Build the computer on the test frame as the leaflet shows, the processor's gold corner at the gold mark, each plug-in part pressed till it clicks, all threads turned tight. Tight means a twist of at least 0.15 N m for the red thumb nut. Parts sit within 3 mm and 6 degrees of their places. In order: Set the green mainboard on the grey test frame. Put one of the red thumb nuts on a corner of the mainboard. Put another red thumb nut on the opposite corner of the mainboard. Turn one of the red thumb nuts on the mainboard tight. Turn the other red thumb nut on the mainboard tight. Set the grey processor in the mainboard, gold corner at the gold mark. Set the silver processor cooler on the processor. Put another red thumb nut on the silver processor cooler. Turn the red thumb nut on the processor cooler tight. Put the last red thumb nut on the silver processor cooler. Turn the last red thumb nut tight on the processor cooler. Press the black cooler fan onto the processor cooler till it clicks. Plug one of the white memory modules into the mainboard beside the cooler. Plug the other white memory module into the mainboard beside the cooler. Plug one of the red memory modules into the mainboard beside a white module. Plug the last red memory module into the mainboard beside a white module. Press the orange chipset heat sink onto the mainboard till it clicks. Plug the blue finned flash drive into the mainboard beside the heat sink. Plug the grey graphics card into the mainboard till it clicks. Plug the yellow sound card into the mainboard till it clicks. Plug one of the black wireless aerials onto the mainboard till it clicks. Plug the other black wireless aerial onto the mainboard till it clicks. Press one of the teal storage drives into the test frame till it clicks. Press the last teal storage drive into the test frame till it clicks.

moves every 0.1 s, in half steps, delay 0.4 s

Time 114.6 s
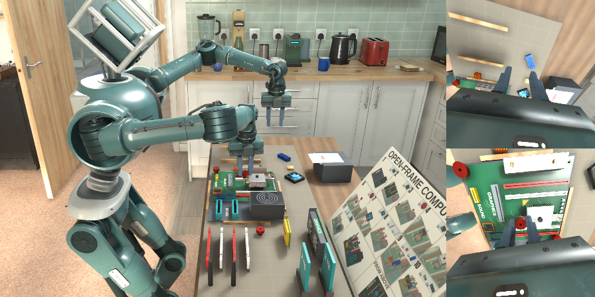C525 R522649521500600501600500505022e502575450 L554630586500600500600500499038e488564620

R499498498501602502500
R499498498501604502500
R499498498501604502500
R499498498501602502500
R497498499501602502500e494476515
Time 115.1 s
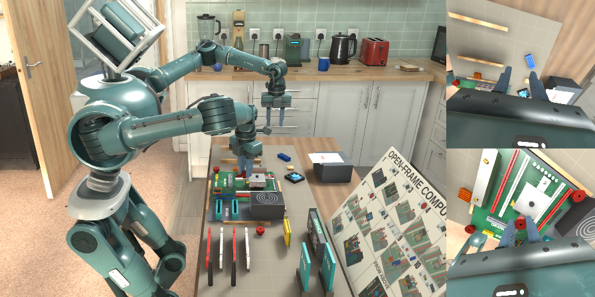C525 R522649521501600501560500420022e501570451 L554630586500600500600500499038e488564620

R497498499501604502500
R498498501501604502500
R498498501503604501500
R498498501502602499500
R498498501500600500500
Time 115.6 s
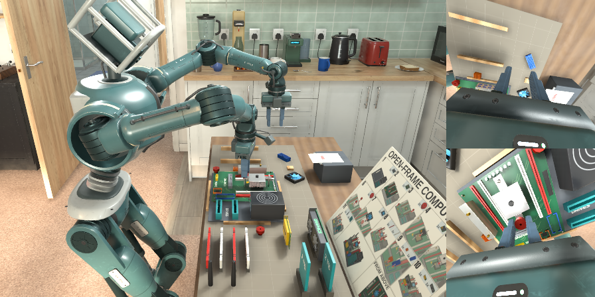C525 R522649520501600499466500406022e500565454 L554630586500600500600500499038e488564620

R498498501501586502500
R499498503503566501500
R499498503500536500500
R499498503500512500500
hold
